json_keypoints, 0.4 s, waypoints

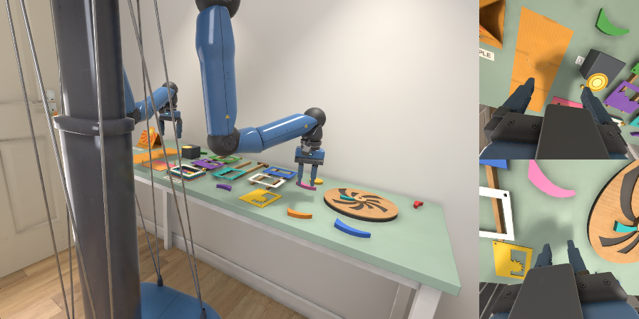R 325 -463 63, 0 -1 -100, 16 -99 1, 33. L 504 252 113, 0 0 -100, 0 -100 0, 94. Base. Camera -563 -552 379, 89 35 -28, 38 -92 6
{"right": {"points": [325.0, -461.6, 182.6, 321.1, -436.7, 62.3, 329.7, -489.2, 62.9]}, "left": {"points": [503.7, 251.5, 233.4, 503.7, 194.5, 113.4, 503.6, 308.5, 113.5]}, "base": [0.0, 0.0, 0.000]}

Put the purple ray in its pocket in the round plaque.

{"right": {"points": [299.1, -362.0, 181.5, 313.3, -340.0, 61.5, 283.4, -383.9, 61.6]}, "left": {"points": [503.6, 251.3, 233.5, 503.6, 194.3, 113.5, 503.6, 308.3, 113.5]}, "base": [-0.1, -0.2, 0.000]}
